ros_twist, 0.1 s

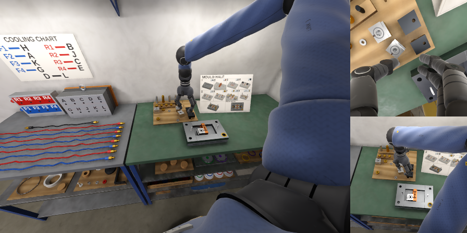R 710 -419 110, -4 -4 -100, -79 -61 5, 46, tips 0 -35 177, 15 34 178, -15 33 178. Base. Head -27 40. Camera 132 -46 609, 68 -34 -65, -45 -89 0

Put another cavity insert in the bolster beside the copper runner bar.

twist: {linear: {x: 0.220, y: -0.003, z: -0.008}, angular: {x: 0.01, y: 0.11, z: 1.13}}
gripper: {position: 0.046}
thumb: {thumb_x: 0.000, thumb_y: 0.000, thumb_z: 0.000}
index: {index_x: 0.000, index_y: 0.000, index_z: 0.000}
middle: {middle_x: 0.000, middle_y: 0.000, middle_z: 0.000}
cmd_vel: {linear: {x: 0.000, y: 0.000}, angular: {z: 0.00}}
head: {pan: 0.00, tilt: 0.00}
